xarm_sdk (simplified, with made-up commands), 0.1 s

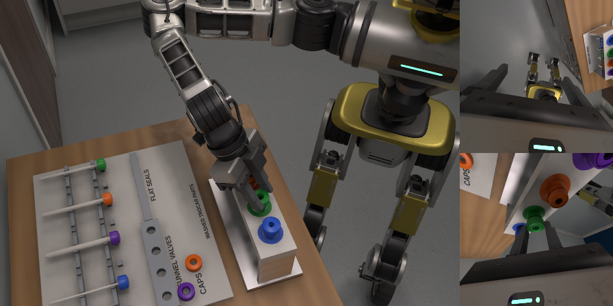R 378 -208 163, 5 50 -87, -100 9 0, 33. L 307 149 382, 0 0 -100, 0 -100 0, 110. Base. Camera 848 -81 910, -57 -23 -79, -37 93 0
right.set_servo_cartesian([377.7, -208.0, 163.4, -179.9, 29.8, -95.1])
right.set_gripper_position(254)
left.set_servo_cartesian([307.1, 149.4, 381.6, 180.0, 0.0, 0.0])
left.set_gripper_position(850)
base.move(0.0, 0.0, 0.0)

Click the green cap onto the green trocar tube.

right.set_servo_cartesian([377.7, -208.1, 158.9, -179.9, 29.8, -95.1])
right.set_gripper_position(4)
base.move(-0.2, 0.0, 0.0)
